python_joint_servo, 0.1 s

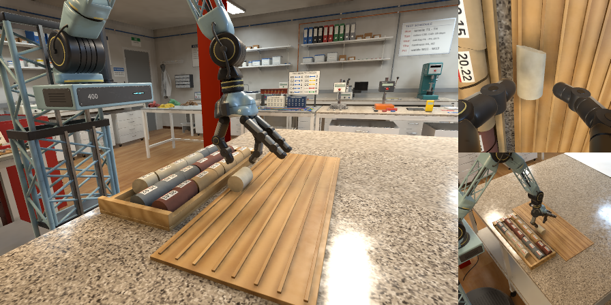R joints 6 39 7 116 -13 19 11, 670 -5 101, 10 0 -99, 99 -1 10, 46, tips 0 -36 176, 30 125 157, 0 34 178, -30 125 157. Torso joints 675. Base. Camera 931 -635 301, -41 87 -27, 91 42 -3
arm.servo_j([0.101, 0.684, 0.114, 2.026, -0.221, 0.337, 0.200])
arm.gripper.move(0.046)
arm.move_thumb(0.000, -0.036, 0.176)
arm.move_index(0.030, 0.125, 0.157)
arm.move_middle(0.000, 0.034, 0.178)
arm.move_ring(-0.030, 0.125, 0.157)
torso.move(0.675)
base.move(0.000, 0.000, 0.000)

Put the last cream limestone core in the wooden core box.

arm.servo_j([0.101, 0.688, 0.112, 2.027, -0.222, 0.330, 0.200])
